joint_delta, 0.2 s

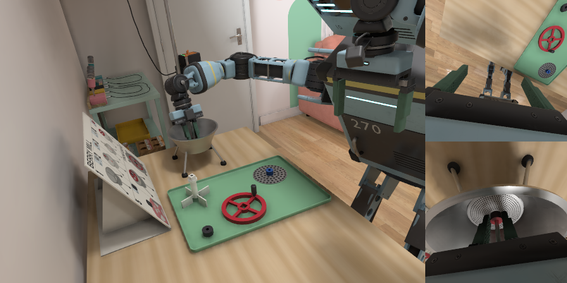R joints 139 79 -109 87 -67 87 -78, 473 -494 951, 3 34 -94, -100 10 0, 23. L joints 158 31 -91 99 -53 103 -108, 414 124 1185, 0 0 -100, 0 -100 0, 110. Torso joints 386. Base. Camera 933 425 1442, -45 -77 -45, -82 56 -14

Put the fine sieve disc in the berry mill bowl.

R499500500499500500500521 B500500500
